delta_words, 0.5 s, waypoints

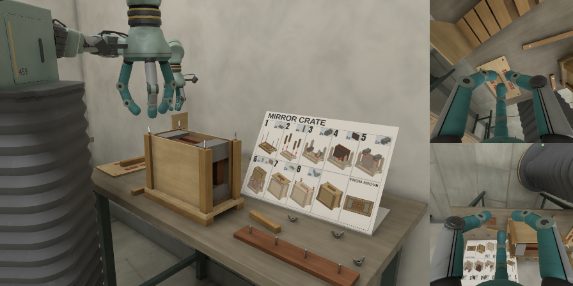R -126 101 635, 0 100 0, -31 0 95, 41, tips 0 -28 146, 25 14 146, -25 14 147. L -170 221 1408, 0 100 0, 77 0 -64, 18, tips 0 17 147, 15 -9 147, -14 -9 147. Base. Camera 1261, 0 26 97, 100 1 0

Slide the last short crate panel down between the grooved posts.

R right 0 close 1t500500500i500500500m500500500 L left 1 down 7 away 152 tipaway 1 ccw 2 tipleft 1 open 1i500500500m500500500
